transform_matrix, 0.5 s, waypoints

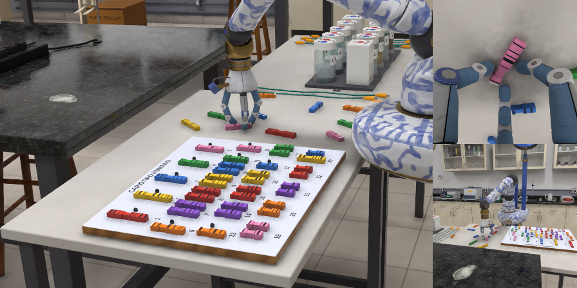R 559 -81 867, 0 -1 -100, 48 -88 1, 35, tips 0 -25 147, 22 13 147, -23 13 146. Base. Camera -128 1631 1506, 38 -85 -35, -92 -39 -5
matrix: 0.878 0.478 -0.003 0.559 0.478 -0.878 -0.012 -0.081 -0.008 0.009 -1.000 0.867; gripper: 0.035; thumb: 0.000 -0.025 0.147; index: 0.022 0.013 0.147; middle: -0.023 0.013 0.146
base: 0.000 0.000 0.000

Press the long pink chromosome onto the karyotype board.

matrix: 0.878 0.478 -0.001 0.559 0.478 -0.878 -0.012 -0.081 -0.007 0.010 -1.000 0.864; gripper: 0.004; thumb: 0.000 -0.016 0.145; index: 0.012 0.007 0.144; middle: -0.013 0.007 0.144
